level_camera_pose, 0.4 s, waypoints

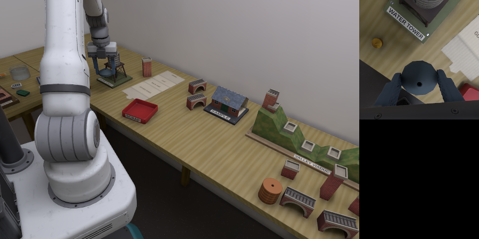R -284 517 945, 1 100 0, 99 -1 13, 56. Base. Camera 1430, 4 63 78, 100 -6 0
R429629486501600500599499513056 B500500500

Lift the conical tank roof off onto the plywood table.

R429649478501600500599499513047
